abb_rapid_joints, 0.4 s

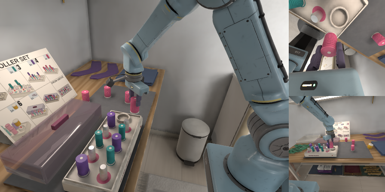R joints 4 30 -22 110 3 50 84, 503 -164 168, 0 -1 -100, 75 -66 1, 36. Torso joints 526. Base. Camera 364 413 523, 13 -86 -50, -98 -19 7
MoveAbsJ [3.8,30.1,-22.0,109.8,2.7,49.8,83.8], vmax, fine, tool0;
g_MoveTo 36.3;
Set_torso [526.5];
Set_base [0.0,0.0,0.0];

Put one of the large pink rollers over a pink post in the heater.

MoveAbsJ [-5.1,29.0,-24.9,109.5,3.1,52.5,96.7], vmax, fine, tool0;
g_MoveTo 27.2;
